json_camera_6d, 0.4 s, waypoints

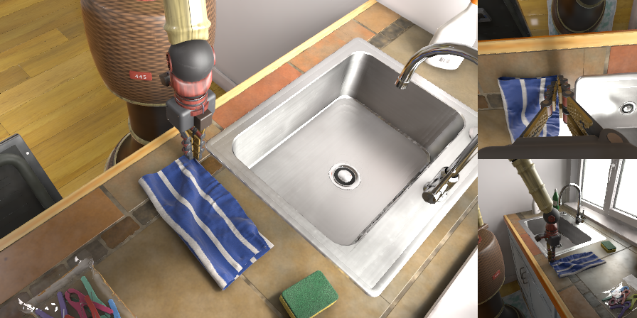R -108 -18 991, -9 57 81, 72 -53 45, 1. Camera 1006, 9 -57 -81
{"arm": {"position": [-0.108, -0.018, 0.991], "rotation": [-0.684, -0.628, 0.371, 0.724, -0.525, 0.447], "gripper": 0.001}}

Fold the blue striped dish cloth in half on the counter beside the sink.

{"arm": {"position": [-0.106, -0.020, 0.994], "rotation": [-0.684, -0.629, 0.369, 0.724, -0.525, 0.447], "gripper": 0.016}}
